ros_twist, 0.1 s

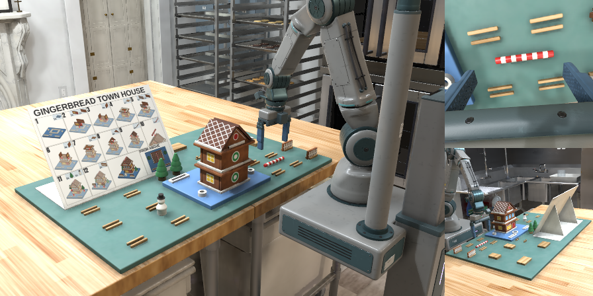R 408 -45 998, 2 0 -100, -8 -100 0, 110. Base. Camera -483 1089 1547, 66 -66 -37, -71 -71 0

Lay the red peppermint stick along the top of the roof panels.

twist: {linear: {x: -0.006, y: -0.017, z: -0.057}, angular: {x: 0.00, y: -0.01, z: 0.11}}
gripper: {position: 0.110}
cmd_vel: {linear: {x: 0.000, y: 0.000}, angular: {z: 0.00}}
